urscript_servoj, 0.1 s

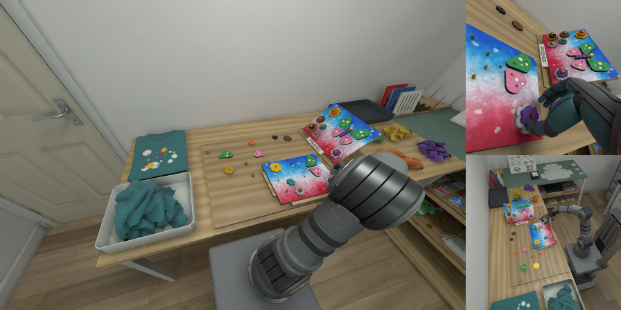R joints 78 13 11 113 38 26 -62, 291 -388 72, 0 0 -100, 80 -59 0, 37, tips 13 14 104, 18 64 105, 4 65 105. Torso joints 449. Base. Camera 17 138 622, 67 -17 -72, -25 -97 0
servoj([1.3580, 0.2343, 0.1960, 1.9789, 0.6669, 0.4505, -1.0799])
rq_move(137)
set_thumb([0.013, 0.014, 0.104])
set_index([0.018, 0.064, 0.105])
set_middle([0.004, 0.065, 0.105])
set_torso([0.449])
set_base([0.000, 0.000, 0.0000])

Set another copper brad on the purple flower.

servoj([1.3434, 0.2923, 0.1676, 1.8849, 0.6221, 0.4792, -1.0335])
rq_move(168)
set_thumb([0.013, 0.019, 0.104])
set_index([0.018, 0.059, 0.105])
set_middle([0.004, 0.059, 0.105])
set_base([0.000, 0.000, 0.0001])
